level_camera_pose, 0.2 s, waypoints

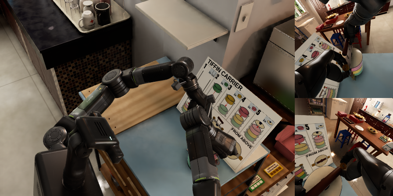R 280 890 594, 14 96 26, 89 0 -46, 19, tips 14 30 124, 23 62 125, 6 65 125, -10 43 56, -22 42 51. L 199 891 715, -13 96 -26, -89 1 46, 18, tips 17 -29 124, 24 -64 125, 5 -62 125, -10 -42 56, -22 -42 51. Base. Camera 1088, 1 73 69, 100 -1 0
R570722399514596526589500454019t500500500i500500500m500500500r500500500l500500500 L550723429487596474411501546018t500500500i500500500m500500500r500500500l500500500 B500500500

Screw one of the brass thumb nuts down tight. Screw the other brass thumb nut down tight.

R570722399514596526589500454004t501505499i500498500m500496499l501499501 L550723429487596474411501546004t498492498i500505499m501502499
